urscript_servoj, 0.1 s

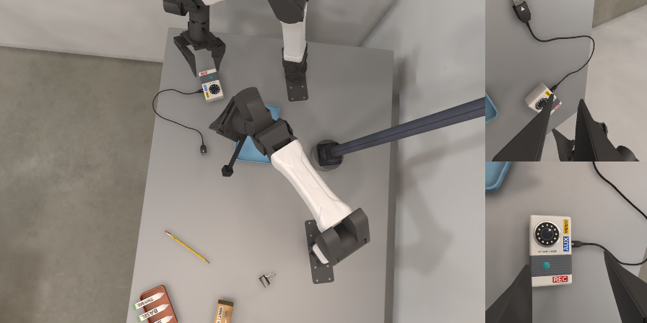R joints -22 12 106 66 59 43, 357 -296 950, 14 50 -86, 89 32 33, 75. L joints 64 15 90 35 106 -64, 344 -89 1018, 51 -44 -74, 65 -37 67, 26. Camera 306 118 1845, -3 -13 -99, -99 11 2
servoj([-0.3796, 0.2129, 1.8441, 1.1534, 1.0304, 0.7475]) # right
rq_move(0) # right
servoj([1.1153, 0.2683, 1.5623, 0.6117, 1.8439, -1.1191]) # left
rq_move(166) # left

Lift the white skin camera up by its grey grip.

servoj([-0.4004, 0.2902, 1.8023, 1.2051, 1.0461, 0.7787]) # right
